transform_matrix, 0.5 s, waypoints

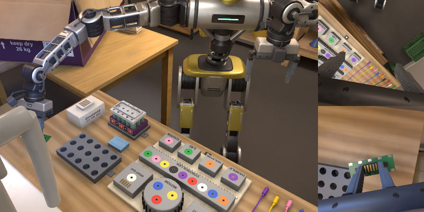R 458 -658 99, 33 -9 -94, -23 -97 1, 31. L 392 99 322, 0 0 -100, 0 100 0, 110. Base. Camera 1165 -178 797, -79 -5 -62, -8 100 1
right matrix: 0.915 -0.226 0.334 0.458 -0.209 -0.974 -0.086 -0.658 0.345 0.009 -0.939 0.099; gripper: 0.031
left matrix: -1.000 -0.002 0.000 0.392 -0.002 1.000 -0.001 0.099 0.000 -0.001 -1.000 0.322; gripper: 0.110
base: 0.000 0.000 0.000

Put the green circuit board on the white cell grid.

right matrix: 0.928 0.156 0.339 0.447 0.148 -0.988 0.050 -0.632 0.342 0.004 -0.940 0.136; gripper: 0.026
left matrix: -1.000 -0.002 0.000 0.392 -0.002 1.000 0.000 0.099 0.000 0.000 -1.000 0.322
